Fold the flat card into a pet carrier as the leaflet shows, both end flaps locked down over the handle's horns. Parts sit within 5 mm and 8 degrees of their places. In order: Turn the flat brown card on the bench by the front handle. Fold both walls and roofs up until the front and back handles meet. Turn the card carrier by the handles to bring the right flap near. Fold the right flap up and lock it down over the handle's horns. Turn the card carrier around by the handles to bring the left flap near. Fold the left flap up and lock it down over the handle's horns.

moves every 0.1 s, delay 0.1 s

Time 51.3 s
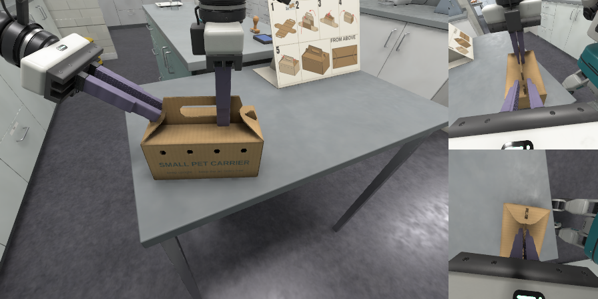C544 R498560327500600500503500400004e555482279 L467552327581558502502500400021e376526261 E495544

L462469499e496491490
L462469499e498489492
L465471499e499492494
R500500500 L479483499e500495498
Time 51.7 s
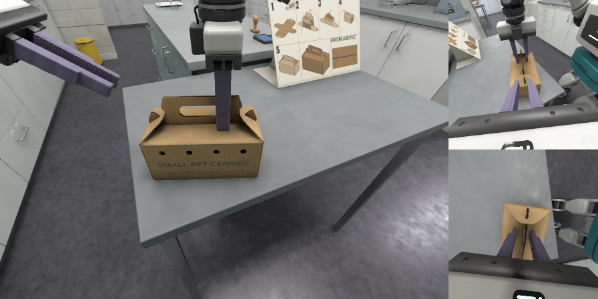C543 R498560327500600500503500400035e555482280 L450538326582558502502500400021e374522257 E495544

R500496500
R501478500 L501500500500500500500
R502458500
R510451500
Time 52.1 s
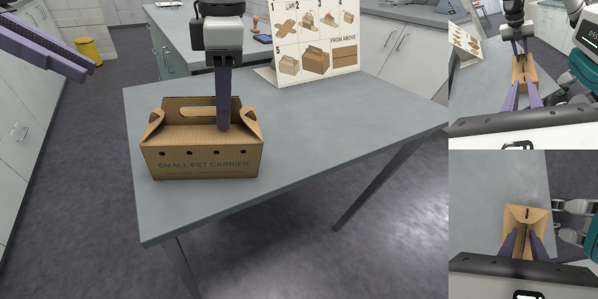C544 R499556327500600500503500400035e555482279 L445534326582558502502500400021e374521256 E495544

R520454501
R532462502
R537472501e527498496
R526485501e520502500
